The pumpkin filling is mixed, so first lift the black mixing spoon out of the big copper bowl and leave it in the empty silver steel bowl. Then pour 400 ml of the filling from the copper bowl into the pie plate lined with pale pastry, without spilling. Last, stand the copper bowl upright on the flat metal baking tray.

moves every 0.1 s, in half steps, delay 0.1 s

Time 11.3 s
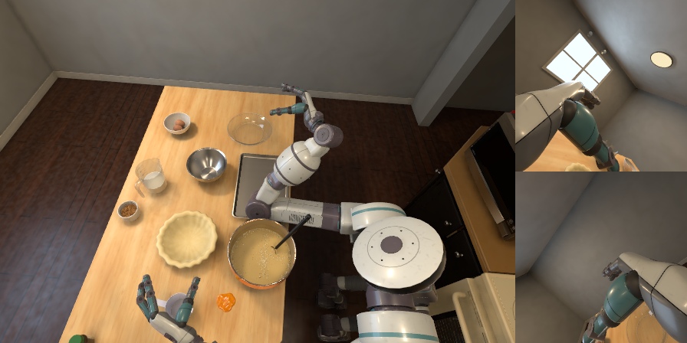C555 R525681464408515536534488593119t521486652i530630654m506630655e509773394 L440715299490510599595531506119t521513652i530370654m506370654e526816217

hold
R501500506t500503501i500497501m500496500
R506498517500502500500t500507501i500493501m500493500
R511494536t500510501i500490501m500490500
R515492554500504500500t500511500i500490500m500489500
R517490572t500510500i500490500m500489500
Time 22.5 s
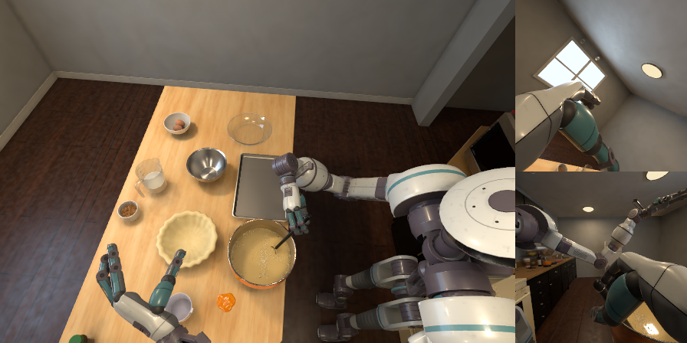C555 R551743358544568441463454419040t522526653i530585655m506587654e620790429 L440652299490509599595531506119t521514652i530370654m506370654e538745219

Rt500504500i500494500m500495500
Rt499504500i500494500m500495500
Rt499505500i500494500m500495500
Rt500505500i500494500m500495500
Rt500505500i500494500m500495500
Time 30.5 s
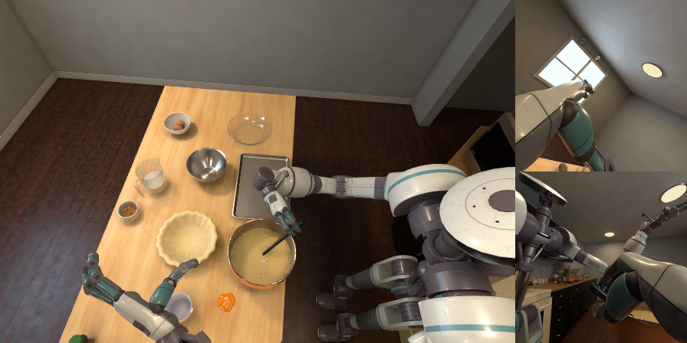C555 R544755361560551438484432429026t521533653i530579655m506582654e614788430 L440652299490510599595531506119t521544630i530340631m506339631e538745219

Rt500504500i500495500m500496500
Rt500504500i500494500m500496500
Rt500504500i500494500m500495500
Rt500504500i500494500m500495500
Rt500504500i500493499m500495500
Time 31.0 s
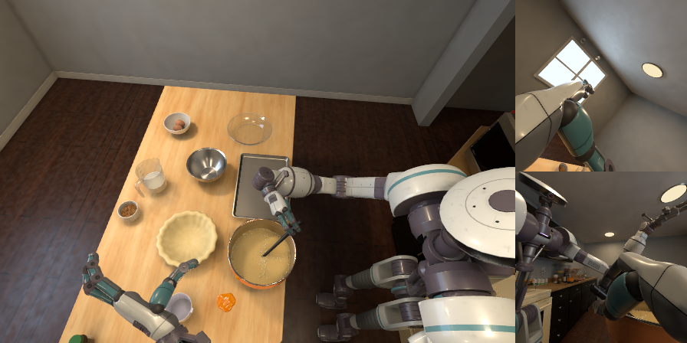C555 R544755361560551438484432429013t522539653i530571655m506575654e614788430 L440652299490510599595531506119t521544630i530340631m506339631e538745219

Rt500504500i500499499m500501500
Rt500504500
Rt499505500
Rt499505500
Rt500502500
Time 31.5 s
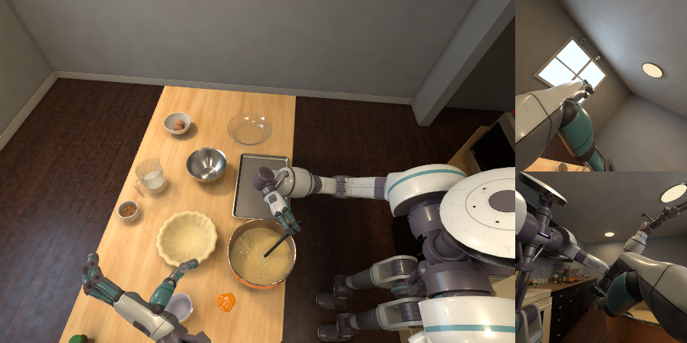C555 R544755361560551438484432429007t522545653i530570655m506575655e614788430 L440653299490510599595531506119t521544630i530340631m506339631e538745219

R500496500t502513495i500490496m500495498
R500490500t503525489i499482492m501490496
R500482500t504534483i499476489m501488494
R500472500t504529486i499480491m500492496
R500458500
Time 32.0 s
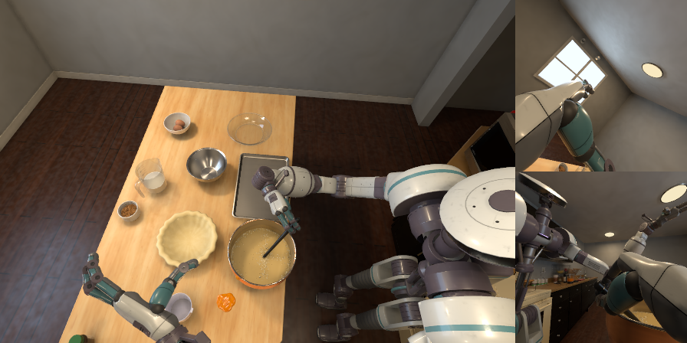C555 R544753361560551438484432429000t521554650i529566653m507567651e614787430 L440652299490510599595531506119t521544630i530340631m506339631e538745219

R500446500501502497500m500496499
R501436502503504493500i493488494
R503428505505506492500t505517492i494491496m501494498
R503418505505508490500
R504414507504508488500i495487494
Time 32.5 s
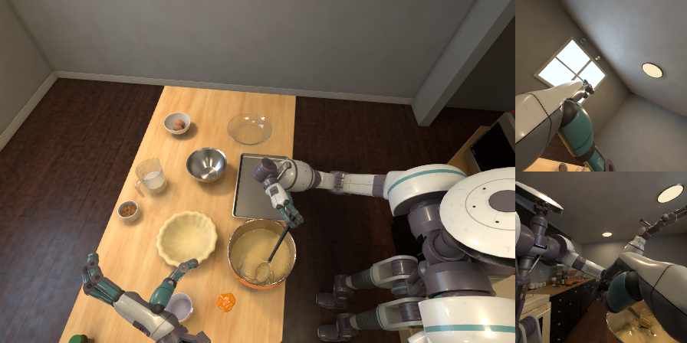C555 R544738362560551438480434427000t520564647i534559651m506568652e609783434 L440652299490510599595531506119t521544630i530340631m506339631e538745219

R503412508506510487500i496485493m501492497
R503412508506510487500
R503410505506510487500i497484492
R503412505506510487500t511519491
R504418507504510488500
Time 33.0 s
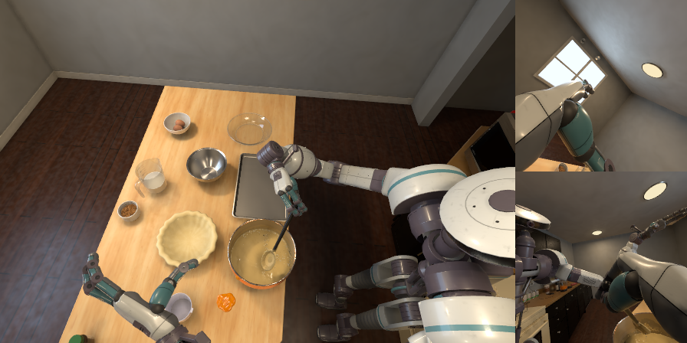C555 R545715364560548436467442425000t515563647i527559652m505569653e604774443 L440652299490510599595531506119t521544630i530340631m506339631e538745219

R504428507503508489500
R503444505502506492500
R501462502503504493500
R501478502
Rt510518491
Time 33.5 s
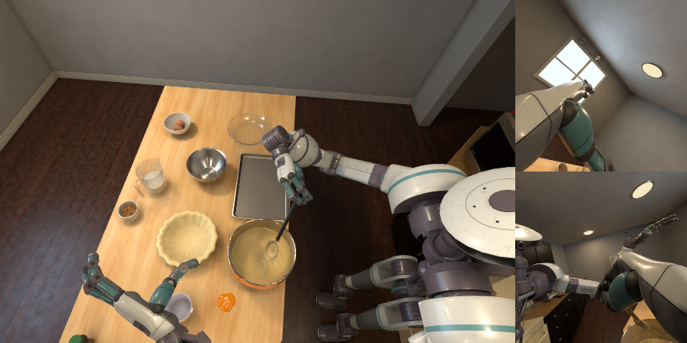C555 R546698365560546435458449425000t516563647i529559652m505569653e599765450 L440652299490510599595531506119t521544630i530340631m506339631e538745219

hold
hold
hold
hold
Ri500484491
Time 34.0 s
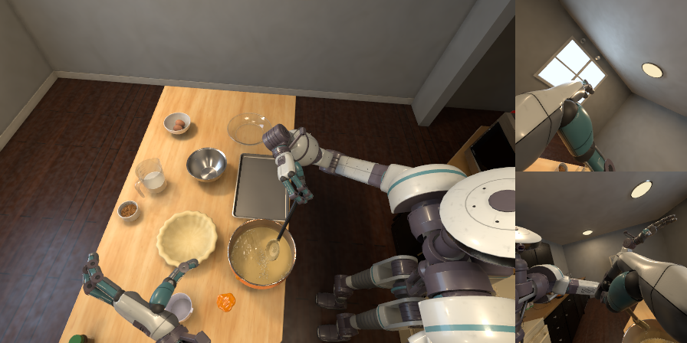C555 R546697365561545435457449425000t516563647i529559652m505569653e599765450 L440652299490510599595531506119t521544630i530340631m506339631e538745219

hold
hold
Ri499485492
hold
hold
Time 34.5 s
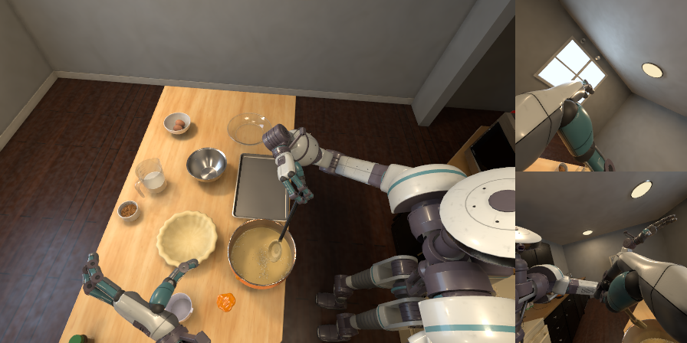C555 R546697365561545435457449425000t517563647i530558651m506569653e599765450 L440652299490510599595531506119t521544630i530340631m506339631e538745219

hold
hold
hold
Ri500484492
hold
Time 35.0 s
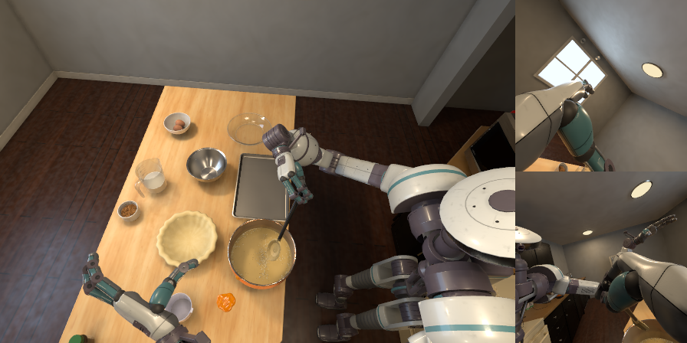C555 R546697365561545435457449425000t516563647i528559651m506569653e599765450 L440652299490510599595531506119t521544630i530340631m506339631e538745219

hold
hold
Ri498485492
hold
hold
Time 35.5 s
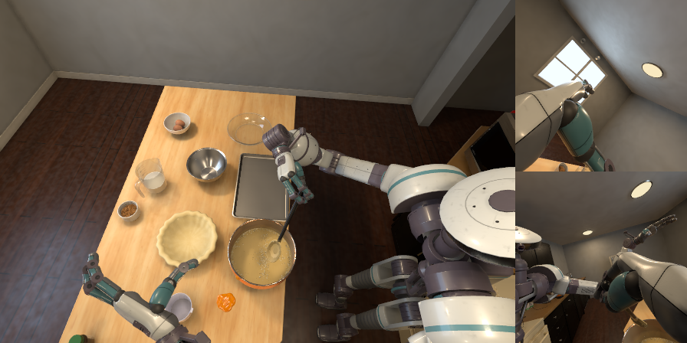C555 R546697365561545435457449425000t518563647i531558651m506569653e599765450 L440652299490510599595531506119t521544630i530340631m506339631e538745219

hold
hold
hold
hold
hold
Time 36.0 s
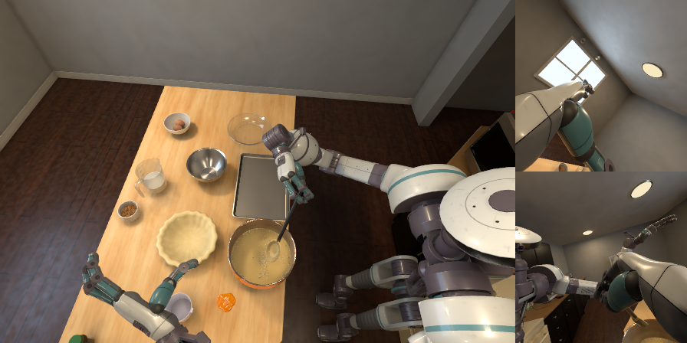C555 R546697365561545435457449425000t518563647i531558651m506569653e599765450 L440652299490510599595531506119t521544630i530340631m506339631e538745219

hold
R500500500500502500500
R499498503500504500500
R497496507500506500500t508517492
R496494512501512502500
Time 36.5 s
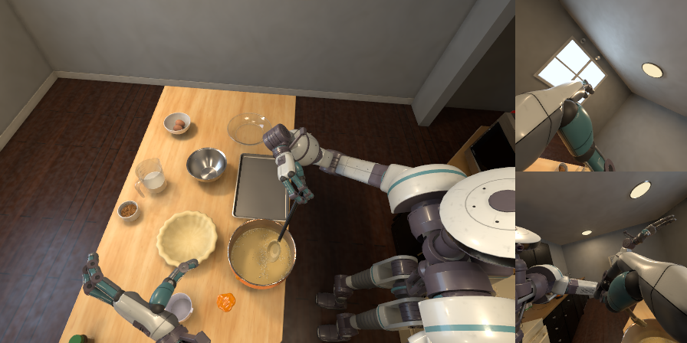C555 R546697365560545434456450425000t518563647i531558651m506569653e600765450 L440652299490510599595531506119t521544630i530340631m506339631e538745219

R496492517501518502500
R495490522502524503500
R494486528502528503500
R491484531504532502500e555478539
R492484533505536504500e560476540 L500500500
